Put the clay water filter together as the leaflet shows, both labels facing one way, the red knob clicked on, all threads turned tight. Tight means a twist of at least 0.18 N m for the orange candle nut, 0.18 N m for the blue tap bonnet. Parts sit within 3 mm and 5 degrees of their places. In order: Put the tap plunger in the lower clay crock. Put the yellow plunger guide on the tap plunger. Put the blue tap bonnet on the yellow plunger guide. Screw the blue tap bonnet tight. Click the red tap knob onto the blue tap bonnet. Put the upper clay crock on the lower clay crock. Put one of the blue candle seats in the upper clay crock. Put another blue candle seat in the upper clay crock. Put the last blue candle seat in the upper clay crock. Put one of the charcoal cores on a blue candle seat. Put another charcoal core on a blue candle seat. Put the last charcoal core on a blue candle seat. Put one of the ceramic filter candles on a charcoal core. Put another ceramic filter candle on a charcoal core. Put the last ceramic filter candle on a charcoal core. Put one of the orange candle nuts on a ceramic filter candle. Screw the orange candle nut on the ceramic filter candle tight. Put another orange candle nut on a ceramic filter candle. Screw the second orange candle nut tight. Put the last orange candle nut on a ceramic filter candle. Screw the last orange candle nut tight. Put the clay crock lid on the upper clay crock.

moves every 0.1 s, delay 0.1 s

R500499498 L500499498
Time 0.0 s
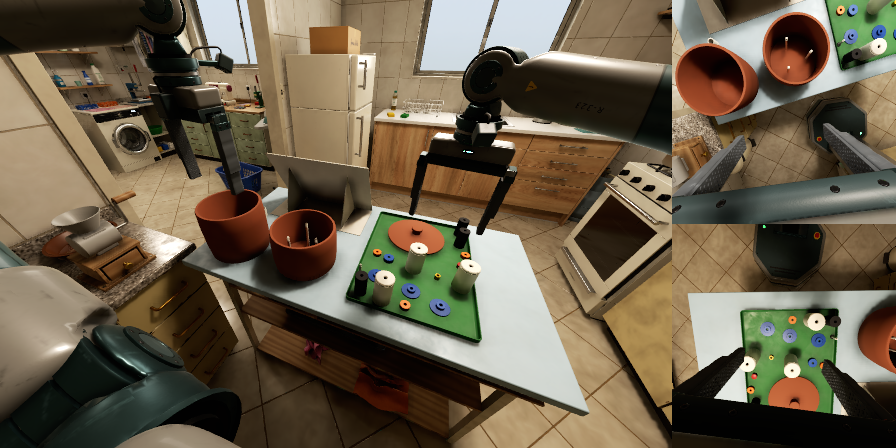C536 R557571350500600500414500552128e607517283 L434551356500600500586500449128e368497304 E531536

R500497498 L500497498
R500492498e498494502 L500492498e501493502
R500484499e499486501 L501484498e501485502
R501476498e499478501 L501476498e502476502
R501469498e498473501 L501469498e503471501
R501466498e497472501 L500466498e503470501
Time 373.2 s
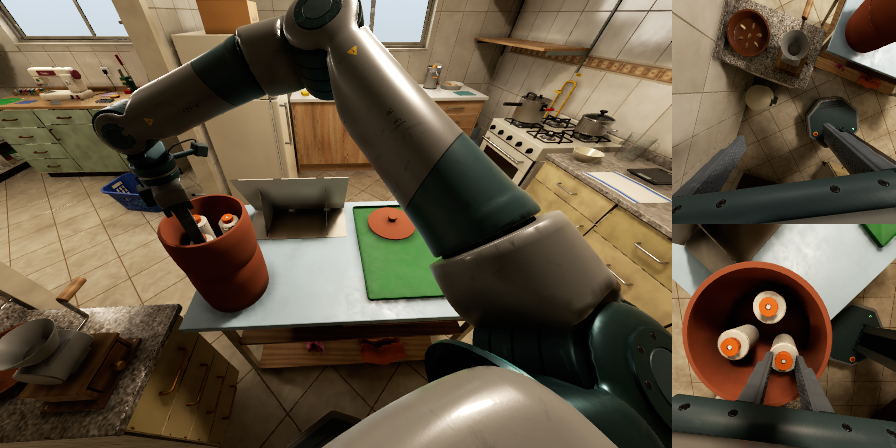C543 R414600343500600500568500427036e496506346 L354548235500600500586500551128e369494152 E469543

R502499500500428500500
R501499500500426500500
R501499500500426500500
R501499500500426501500
R502499499500426501500
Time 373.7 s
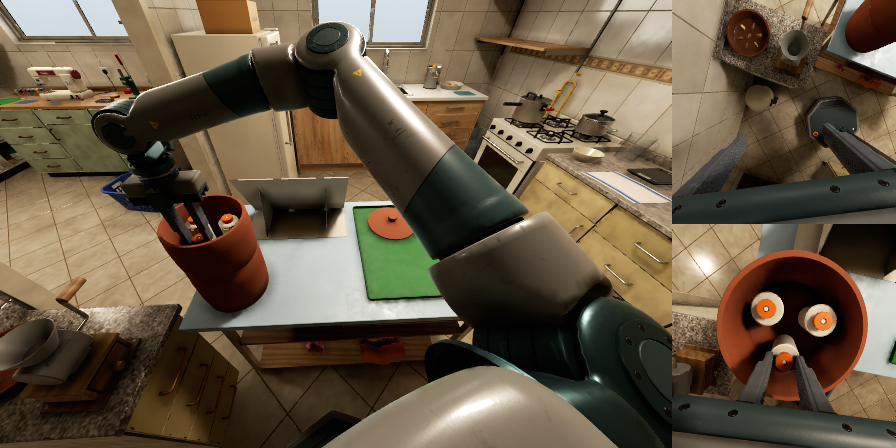C543 R414600343501600500598499521036e497515351 L354548235500600500586500551128e369494152 E469543

R502500499500425500500e500517506
R502500499500425500500
R502499500500426500500
R501499500500426500500
R502499500500426500500
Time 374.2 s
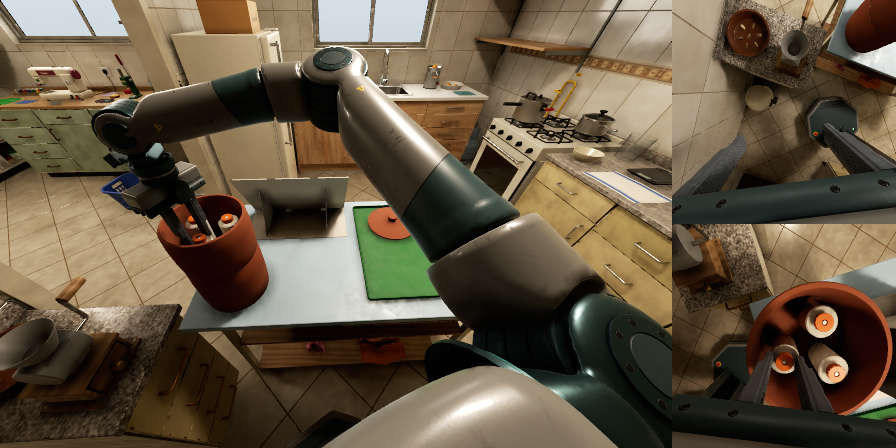C543 R414600343501600500529500596036e498521354 L354548235500600500586500551128e369494152 E469543

R502499500500425500500e499512503
R502499499500425500500
R501499499500425500500
R501499499500426500500
R501500500500426500500
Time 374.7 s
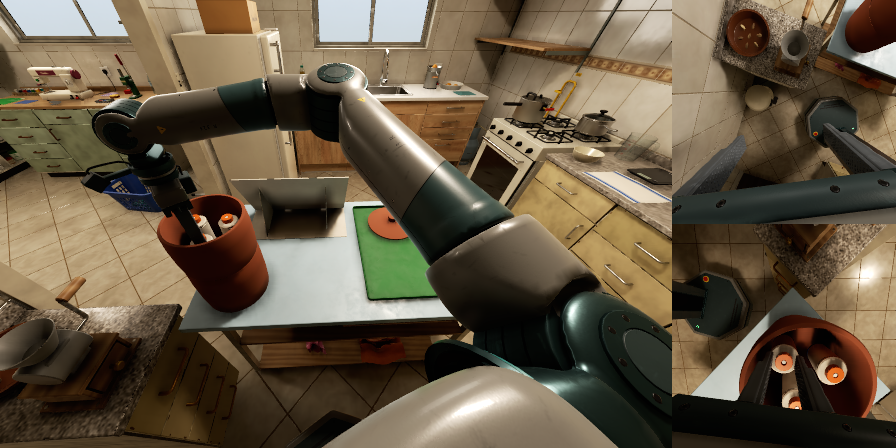C543 R414600343500600501429500571036e498526356 L354548235500600500586500551128e369494152 E469543

R502499500500426500500
R502499499500426500500
R502499499500425500500
R502499499500431500500e496508500
R502500499500451500500
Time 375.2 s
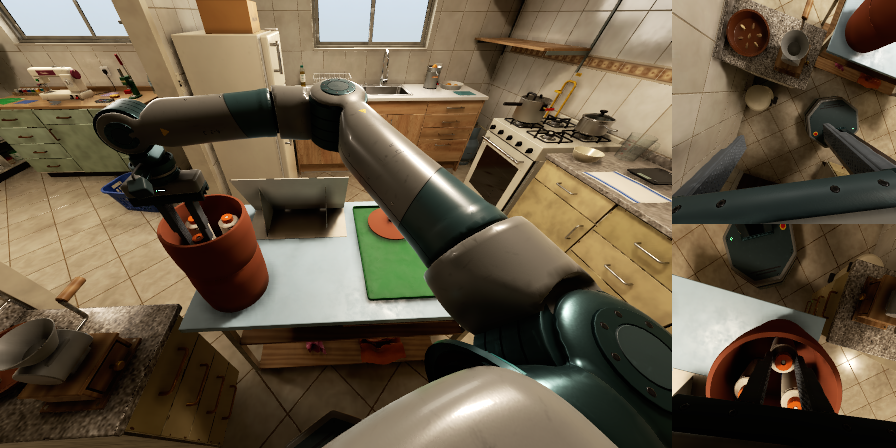C543 R414600343500600500404500472036e499532357 L354548235500600500586500551128e369494152 E469543

hold
hold
hold
hold
R501499500500500500464
hold
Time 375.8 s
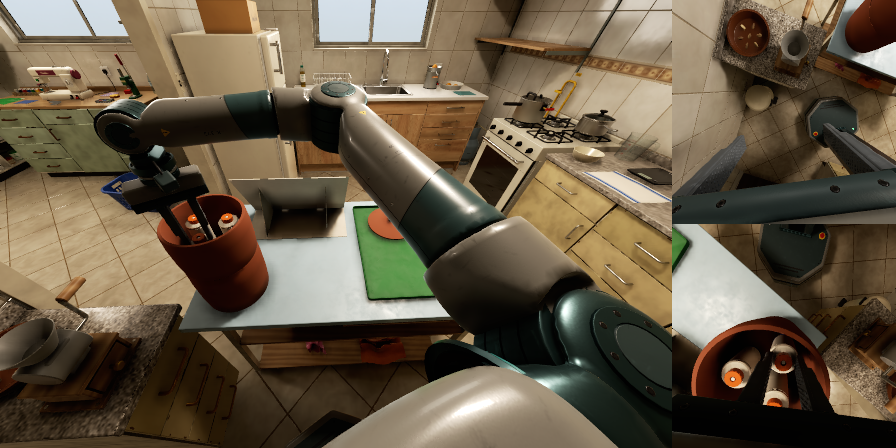C543 R414600343500600500418500443036e499533357 L354548235500600500586500551128e369494152 E469543

hold
hold
hold
R501499499500515500500
R501499499500538500500
R501499499500559500500
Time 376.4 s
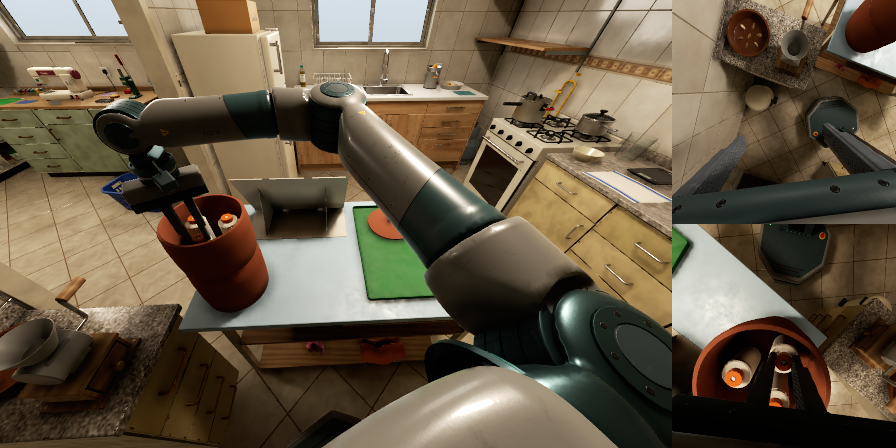C543 R414600343500600500416500446025e498533357 L354548235500600500586500551128e369494152 E469543

R501499499500570500500
R501499499500573500500e497489496
R501499499500574500500
R501499499500574500500
R501499499500575500500
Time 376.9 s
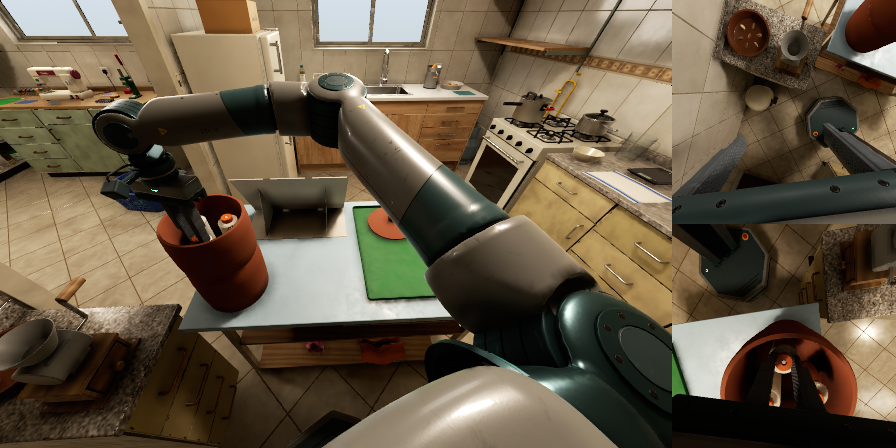C543 R414600343500600500406500535025e498529356 L353548235500600500586500551128e369494152 E469543

R501499499501575500500
R500499500501575500500
R500499500501574500500
R500499500500574500500e497486494
R500499500500574500500
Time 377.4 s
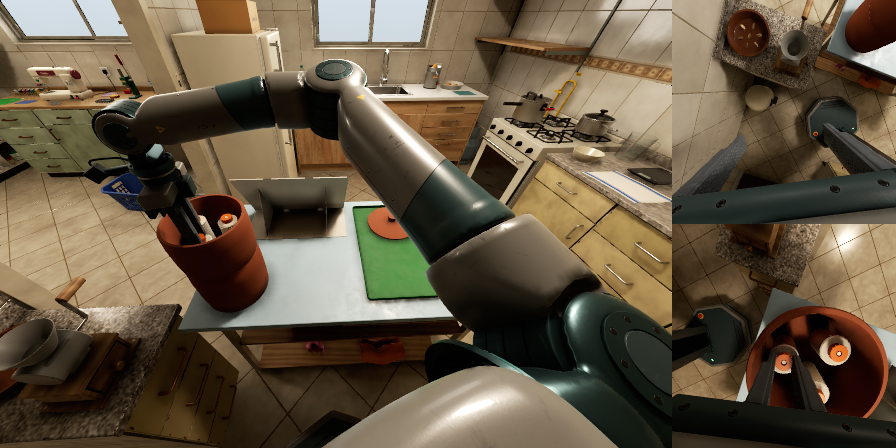C543 R414600343501600500486500599025e498525355 L353548235500600500586500551128e369494152 E469543

R500499500500575500500
R501499500501575500500
R501499500501575500500
R501499500501574500500
R501499500501574500500
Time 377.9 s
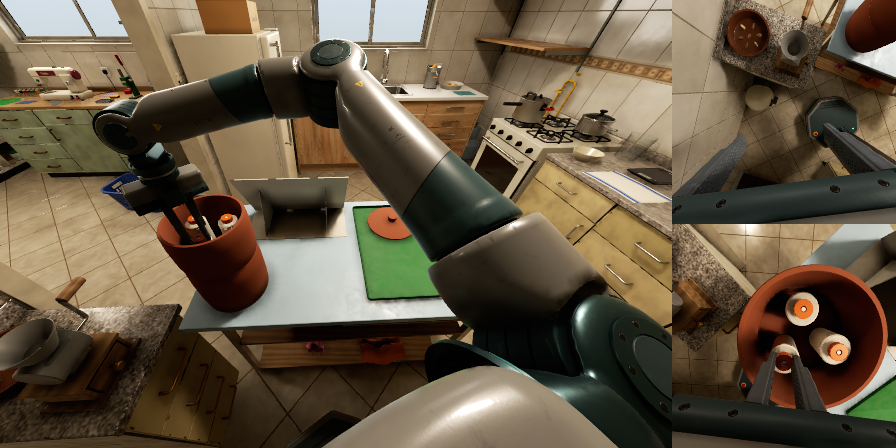C543 R414600344500600500580500560025e497519353 L353548235500600500586500551128e368494152 E469543

R501499500501574500500e495482489
R501499500501575500500
R501499500500575500500
R501499500500574500500
R501499500500559500500
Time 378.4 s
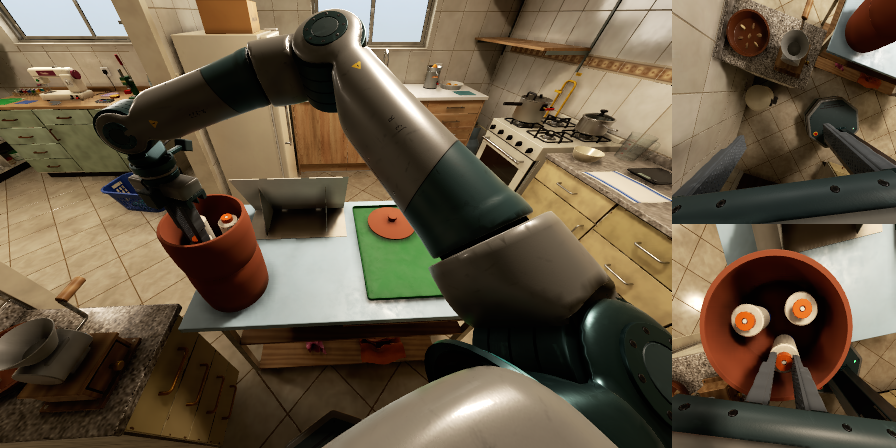C543 R414600344500600499591500458025e497511349 L353548235500600500586500551128e369494152 E469543

R501499500500536500500
R501499500500516499500
hold
hold
R501499500500500500500
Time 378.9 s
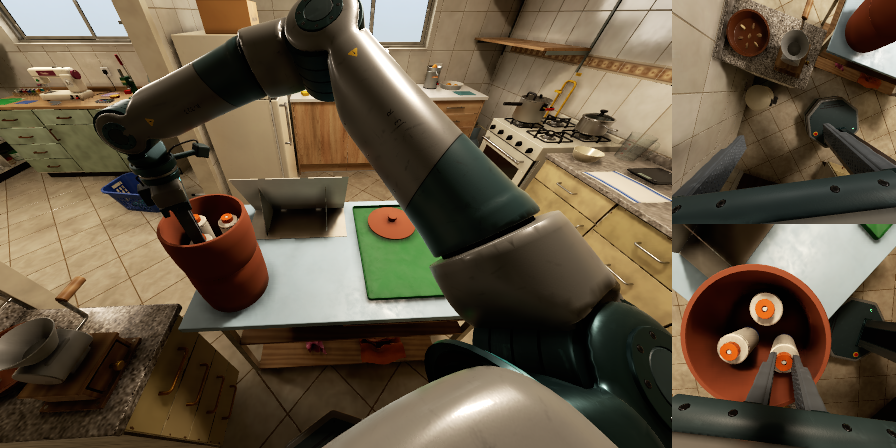C543 R414600344500600500557500418025e496507346 L353548235500600500586500551128e369494152 E469543

hold
hold
R501499500500499500511
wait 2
R503499500500500500500
R503499500500495500500
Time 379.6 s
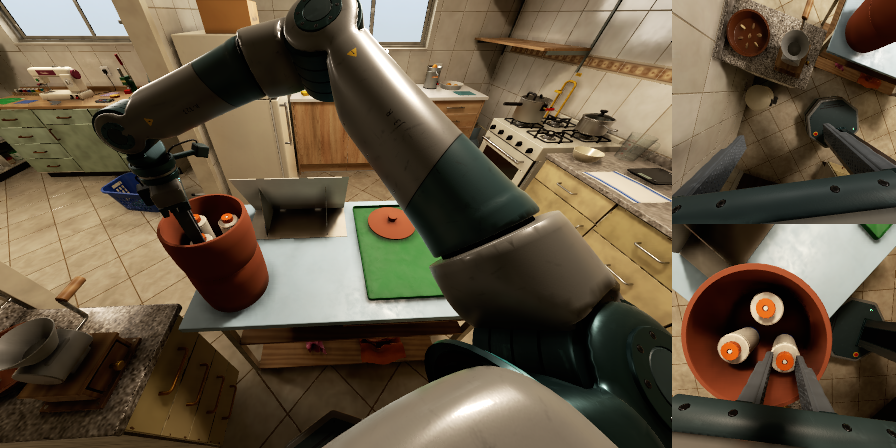C543 R414600344500600500557500418036e496507346 L354548235500600500586500551128e369494152 E469543

R503498500500474500500
R502499499500451500500
R501499499500434500500
R501500500500428500500
R501499500500426500500e501518509
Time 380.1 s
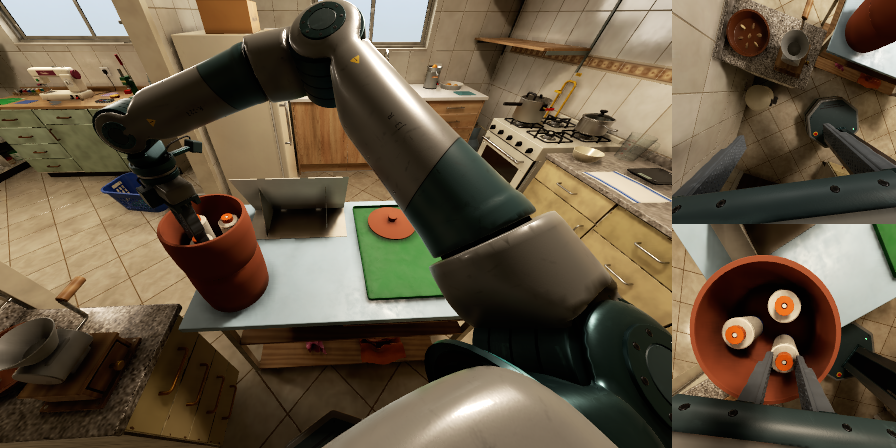C543 R414600344500600500586499450036e497511349 L354548235500600500586500551128e369494152 E469543

R502499500500426500500
R502499499500426501500
R502500499500426501500
R502499499500425500500
R502499500500425500500
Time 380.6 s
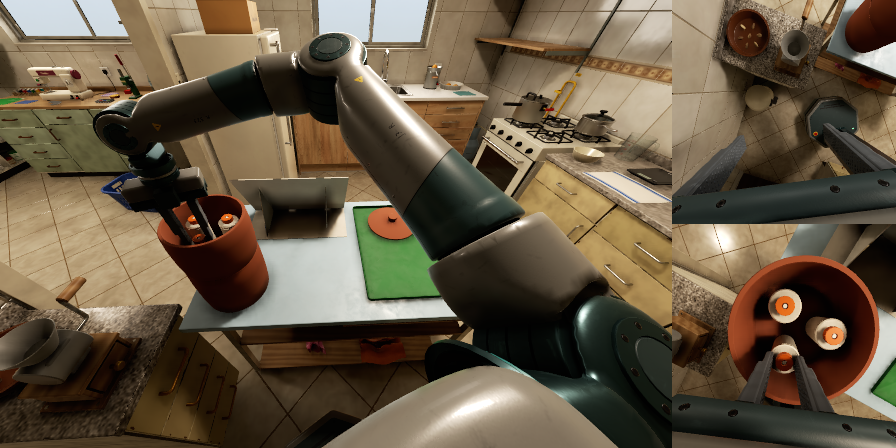C543 R414600344500600500586500551036e498518353 L354548235500600500586500551128e369494152 E469543

R502499500500425500500
R502499500500426500500e499514504
R501499499500426500500
R501499499500426500500
R501499499500426500500
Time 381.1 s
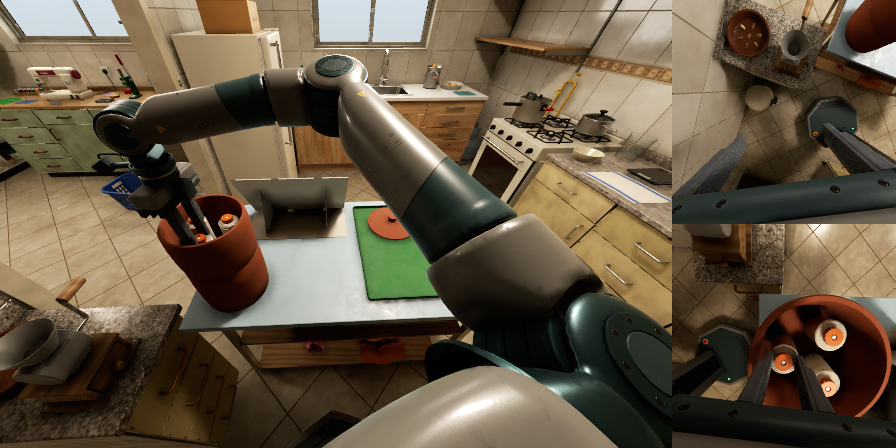C543 R414600344500600500496500600036e498524355 L354548235500600500586500551128e369494152 E469543

R502499500500425500500
R502500500500425500500
R502499499500425500500e499511502
R502499499500426500500
R501499499500426500500
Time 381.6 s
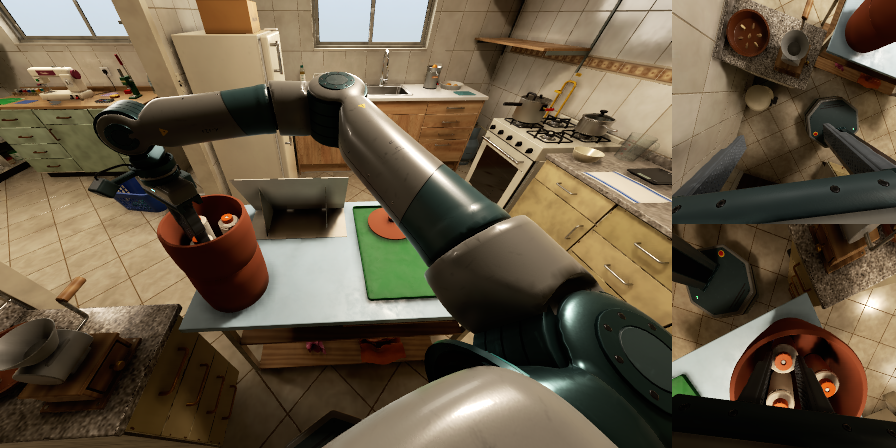C543 R414600344500600501410500544036e499530356 L354548235500600500586500551128e369494152 E469543

R502499500500426500500
R501499500500431500500
R502500500500452500500
R502499499500474500500
R502499500
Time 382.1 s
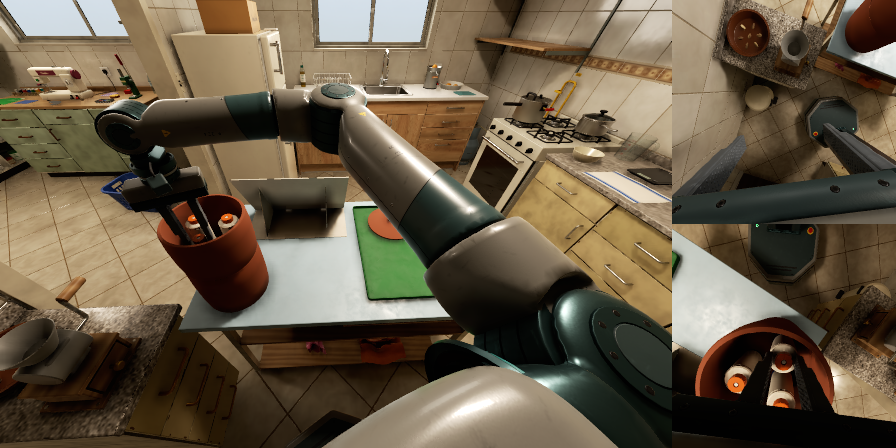C543 R414600344500600500414500449036e499534357 L354548235500600500586500551128e369494152 E469543

hold
hold
R502499499500500500464
hold
hold
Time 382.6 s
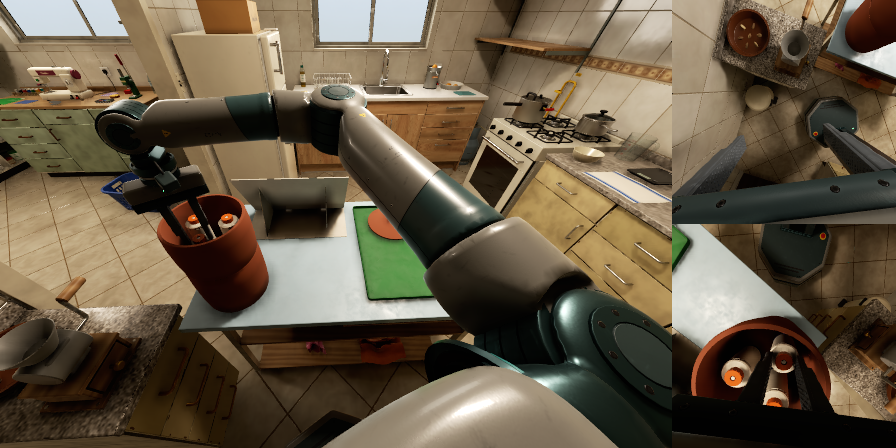C543 R414600344500600500418500443032e499534357 L354548235500600500586500551128e369494152 E469543

hold
R501499499500501500500
R501499499500515500500e498496498
R502499499500537500500
R502499499500557500500
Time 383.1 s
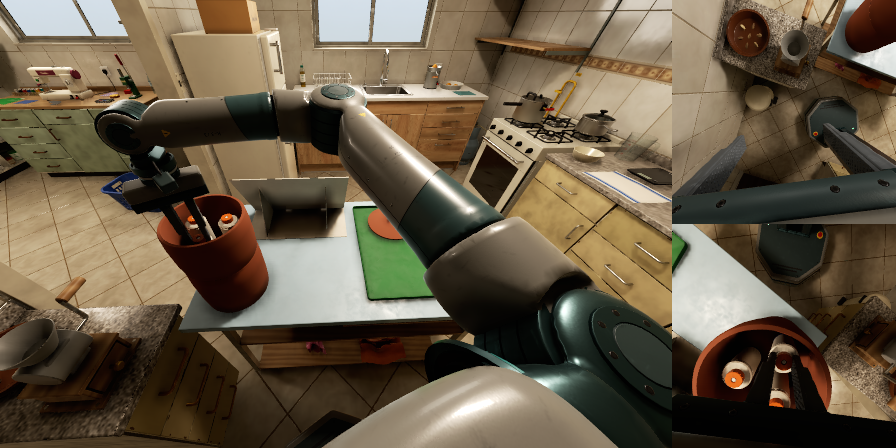C543 R414600344500600500414500449025e498534357 L354548235500600500586500551128e369494152 E469543

R502499499500568500500
R501499499500571500500
R501499499500572500500
R501499499500572500500e496488495
R501499499500572500500
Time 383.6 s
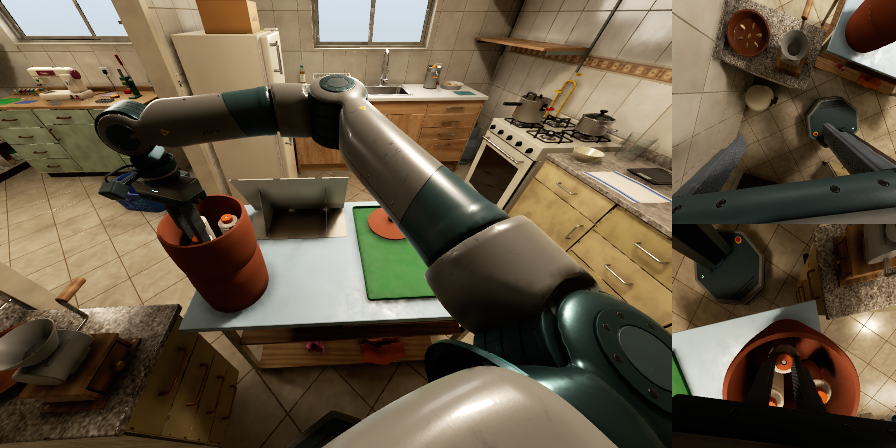C543 R414600344500600500409500542025e498530357 L354548235500600500586500551128e369494152 E469543

R501499499500572500500
R501499499500572500500
R501499499500572500500
R501499499500572500500
R500499499500573500500
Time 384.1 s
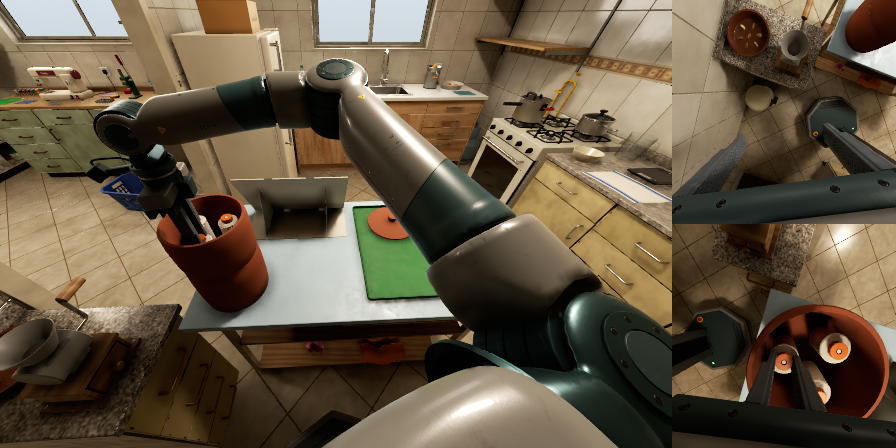C543 R414600344500600500490500599025e498525355 L353548235500600500586500551128e369494152 E469543

R500499499500573500500e495487493
R500499499500573500500
R500499500500572500500
R500499500500572500500
R500499500500572500500
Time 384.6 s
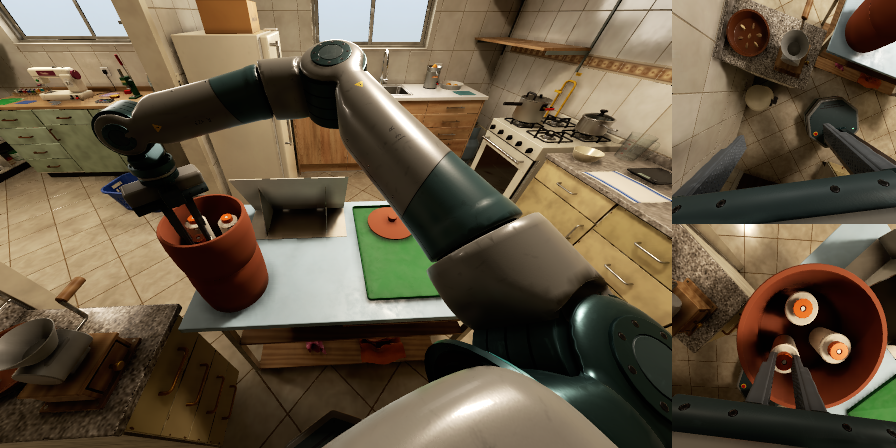C543 R414600343501600500581499559025e497519353 L353548235500600500586500551128e369494152 E469543

R501499500500568500500e495484491
R501499500500562501500
R501499500500551501500
R501499500500540500500
R501499500500527500500
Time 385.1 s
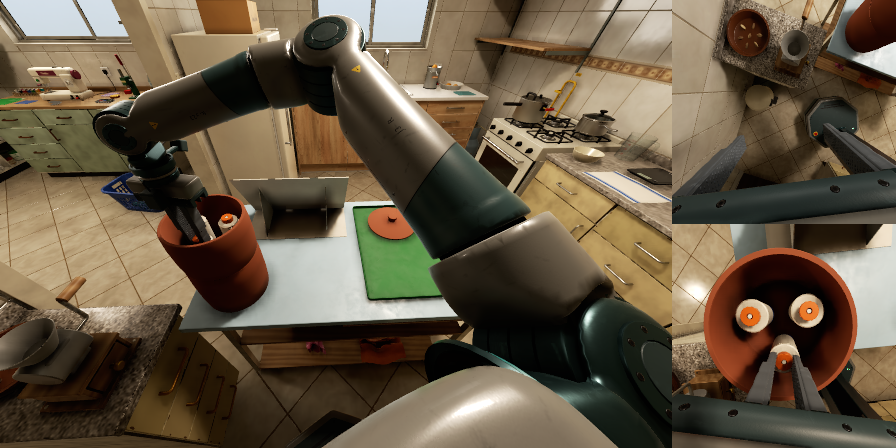C543 R414600343500600500597499474025e497513350 L353548235500600500586500551128e369494152 E469543

hold
hold
hold
hold
R501499500500509500500
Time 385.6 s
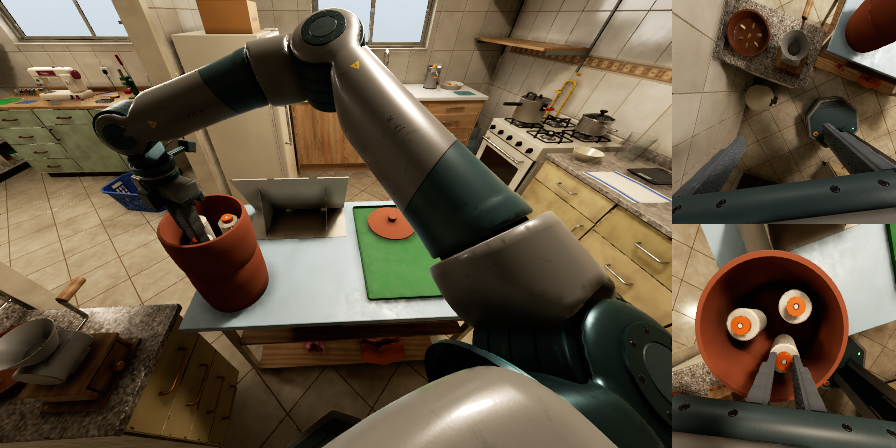C543 R414600343501600499591499458025e496512349 L354548235500600500586500551128e369494152 E469543

R501499500500516501500
R501499500500515501500
hold
R501499500501504500500
hold
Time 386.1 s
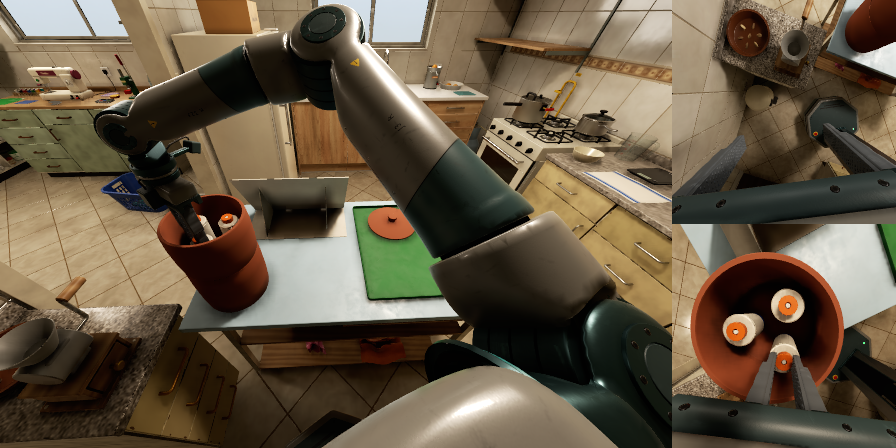C543 R414600343500600499584499446025e496511349 L354548235500600500586500551128e369494152 E469543

hold
hold
R501499500500501500515
hold
hold
hold
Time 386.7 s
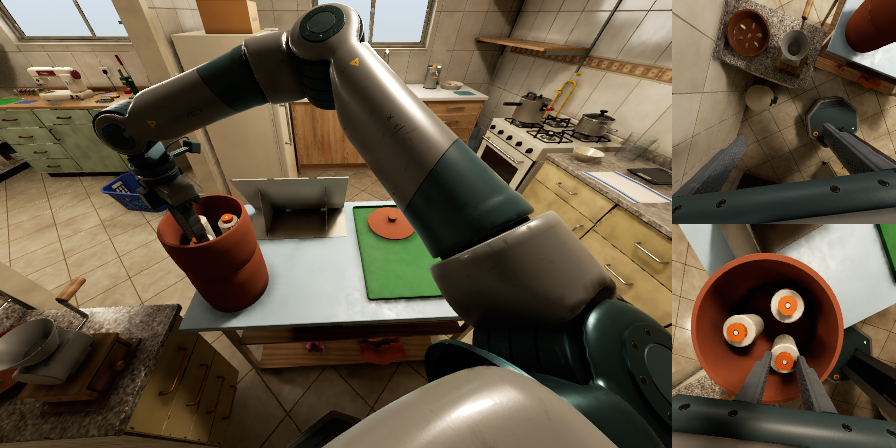C543 R414600344500600500583499445040e496511348 L354548235500600500586500551128e369494152 E469543

R502492499
R502480499
R507464503
R517450509
R534452519
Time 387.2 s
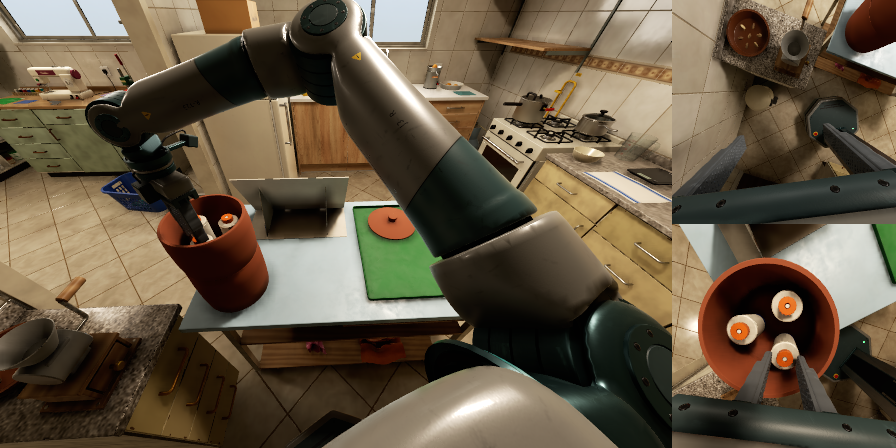C543 R414595344500600500583499445040e497508348 L354548235500600500586500551128e369494152 E469543

R553468531
R568488540
R575502545
R577508546
R576513545
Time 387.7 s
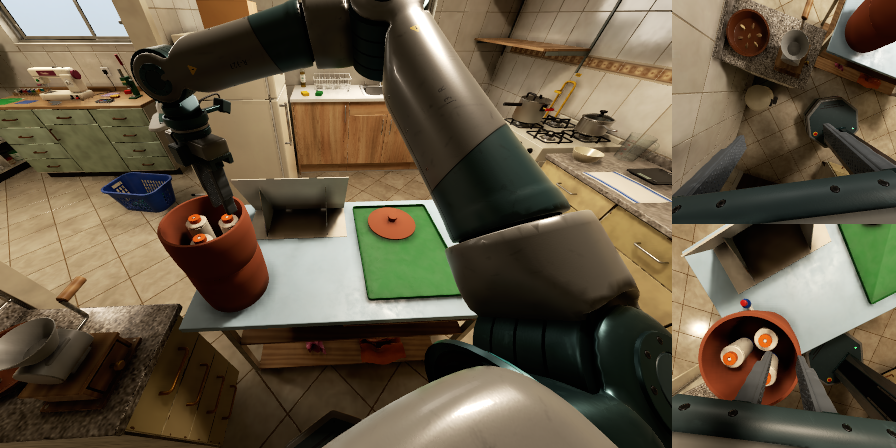C543 R434584356500600500583500445040e519502354 L354548235500600500586500551128e369494152 E469543

R575518543e566513516
R574524543e564517514
R573529542e561520511
R572533543e559525510
R571535542e557527507
